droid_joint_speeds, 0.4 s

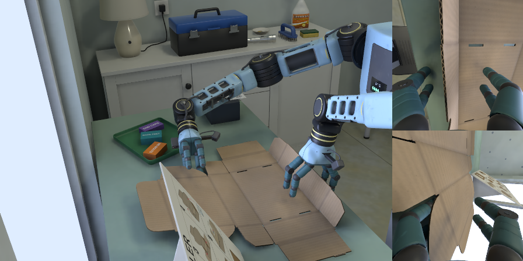R joints 67 31 -77 47 -34 65 86, 622 -106 46, 12 91 -39, 5 39 92, 60, tips 19 -38 131, 19 38 131, -19 37 131, -19 -38 131. L joints 106 24 -115 125 -101 69 102, 363 40 27, 21 0 -98, 98 0 21, 93, tips 19 53 131, 19 -56 131, -19 -56 131, -19 52 131. Torso joints 611. Base. Camera 841 806 661, -22 -86 -46, -96 27 -6

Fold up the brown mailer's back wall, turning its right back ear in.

[0.00, 0.00, 0.00, 0.00, 0.00, 0.00, 0.00, 0.46, 0.000, 0.000, 0.000, 0.000, 0.000, 0.000, 0.000, 0.000, 0.000, 0.000, 0.000, 0.000, -0.02, -0.01, 0.07, -0.15, 0.25, 0.03, -0.22, 0.20, 0.000, 0.000, 0.000, 0.000, 0.000, 0.000, 0.000, 0.000, 0.000, 0.000, 0.000, 0.000, 0.000, 0.000, 0.000, 0.000]
